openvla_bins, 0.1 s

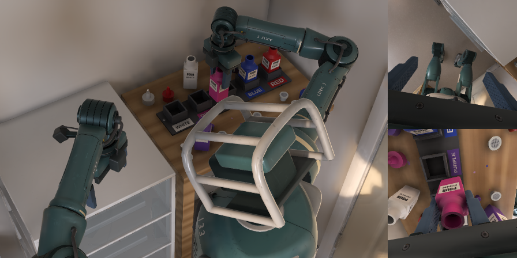R 74 -141 1713, -2 64 77, 59 63 -51, 41. L -184 111 1286, -3 64 77, 45 -68 59, 110. Base. Camera 1336, 3 -64 -77

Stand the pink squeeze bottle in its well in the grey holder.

123 127 128 128 129 129 84 128 128 128 128 128 128 255 128 128 128
